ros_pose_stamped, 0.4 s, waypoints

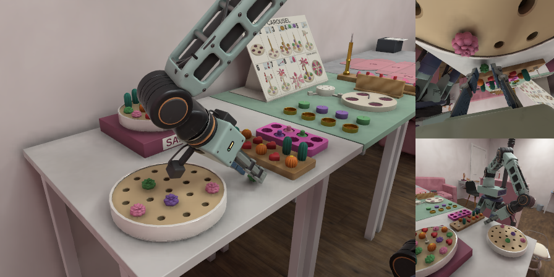R 394 296 32, 1 -71 -71, 100 2 -1, 37. Camera 3 754 377, 68 -60 -41, -67 -74 -2
pose: {position: {x: 0.3944, y: 0.2958, z: 0.0325}, orientation: {x: 0.645, y: 0.662, z: -0.270, w: 0.272}}
gripper: {position: 0.0370}

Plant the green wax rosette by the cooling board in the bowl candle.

pose: {position: {x: 0.3935, y: 0.2961, z: 0.0232}, orientation: {x: 0.644, y: 0.663, z: -0.268, w: 0.271}}
